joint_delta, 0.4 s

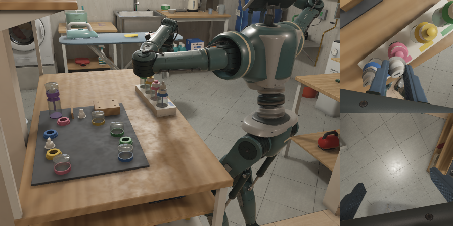R joints -1 113 24 99 -62 107 -161, 346 -437 350, 0 0 -100, 0 100 0, 110. L joints 80 57 -66 123 -99 105 81, 413 242 194, 21 7 -97, 33 -95 0, 26. Torso joints 418. Base. Camera -602 1170 639, 64 -63 -44, -69 -72 3

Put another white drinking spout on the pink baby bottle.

R500502501498502501499500 L520490483499510496514491 T499 B500500500
